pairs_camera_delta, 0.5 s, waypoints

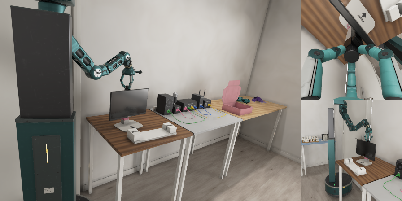R -181 -111 1451, -10 96 28, -48 19 -85, 32, tips 0 -24 152, 21 12 152, -21 12 152. Base. Camera 1408, 11 -96 -27

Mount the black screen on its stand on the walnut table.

position x=-1 y=+0 z=+0 rotation rx=+4.5 ry=-43.0 rz=-12.3 grip=+7 thumb thumb_x=+0 thumb_y=-4 thumb_z=+1 index index_x=+3 index_y=+2 index_z=+1 middle middle_x=-2 middle_y=+1 middle_z=+0 | base forward=+0 left=+0 turn_left=+0.0
